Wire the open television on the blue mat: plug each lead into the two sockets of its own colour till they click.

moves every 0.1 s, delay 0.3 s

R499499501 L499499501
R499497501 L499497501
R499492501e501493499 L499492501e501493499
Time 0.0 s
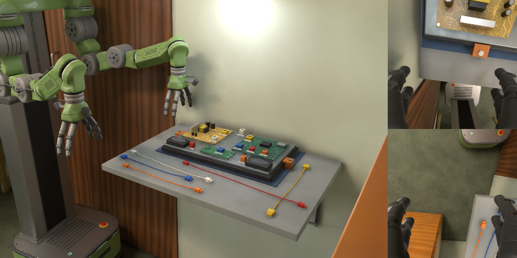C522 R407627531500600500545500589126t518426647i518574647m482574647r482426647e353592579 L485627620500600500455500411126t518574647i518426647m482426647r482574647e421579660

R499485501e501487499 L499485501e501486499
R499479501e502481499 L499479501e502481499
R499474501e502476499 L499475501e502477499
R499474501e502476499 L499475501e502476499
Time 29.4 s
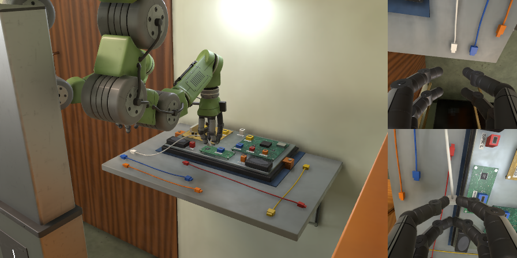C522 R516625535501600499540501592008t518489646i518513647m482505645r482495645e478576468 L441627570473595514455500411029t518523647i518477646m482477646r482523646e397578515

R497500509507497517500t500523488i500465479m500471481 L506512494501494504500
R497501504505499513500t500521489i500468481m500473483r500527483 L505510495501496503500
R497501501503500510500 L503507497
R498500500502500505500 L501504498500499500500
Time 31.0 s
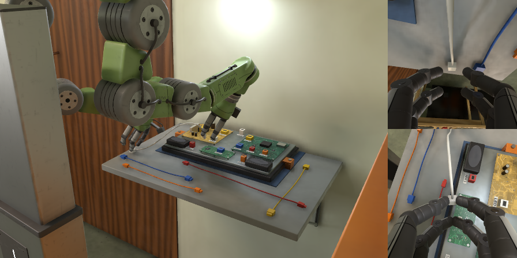C522 R515624544458590514531500595008t518489646i518513646m482505645r482495645e491571476 L442644569456588519460500408029t518523647i518477646m482477646r482523646e403582518

L499502499500500500500
hold
hold
hold
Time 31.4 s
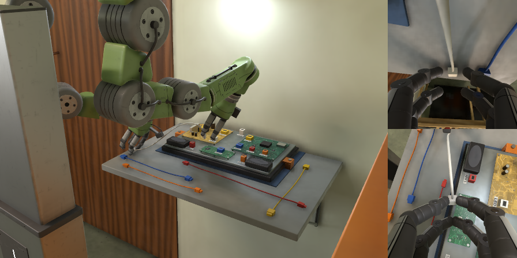C522 R515624544458590514531500595008t518489646i518513646m482505645r482495645e491570476 L442648569456588520459500409029t518523647i518477646m482477646r482523646e403585518

L500499500t500494500i500504501m500504501r500496501
hold
Lt500494500i500505500m500505500r500495500
Lt500494500i500506500m500506500r500494500
Lt500494500i500506500m500506500r500494500
Lt500494500i500506500m500506500r500494500
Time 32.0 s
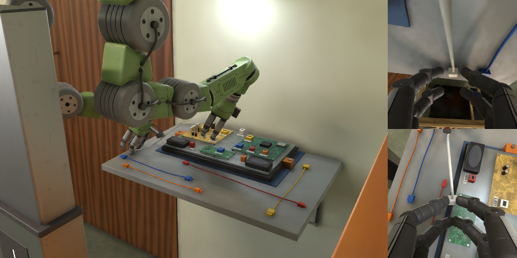C522 R515624544458590514531500595008t518489646i518513646m482505645r482495645e491570476 L442648570456588520459500409023t518518647i518480647m482480647r482520647e403585518

Lt500494500i500506500m500506500r500494500
Lt500499499i500501499m500506499r500494499
L499500499t500500499m500506500r500494500
Lm500506500r500494500
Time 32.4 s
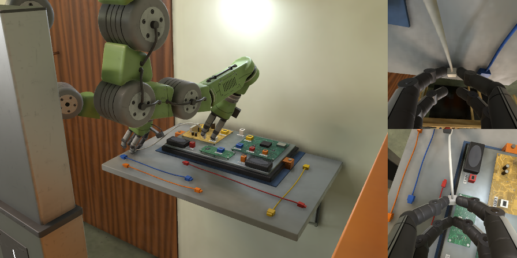C522 R515624544458590514531500595008t518489646i518513646m482505645r482495645e491570476 L442648570456588520459500409012t518512647i518485647m482486647r482514647e403585518

Lt500498499i500502499m500503500r500497500
Lt500481491i500527487m500523486r500477486
Lt500466478i500546467m500542465r500458465
Lt500458466i500555448m500550446r500450446
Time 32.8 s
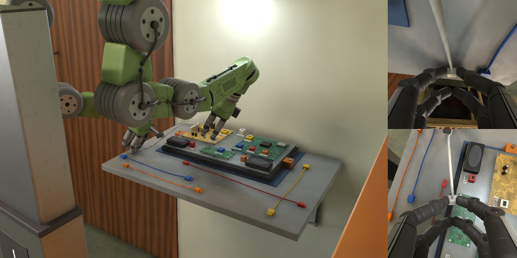C522 R515624544458590514531500595008t518489646i518513646m482505645r482495645e491570476 L442648569456588520459500409012t518513647i518485647m482493647r482507647e403585518

R499500500 L500497500500499500500m500549448r500451448
R502500503499503500500 L502487501499497499500t500460468
R507500507499508500500e505503505 L505475502498494496500m500548449r500452449
R513500513500515500500e506506504 L510463505497488493500t500461469
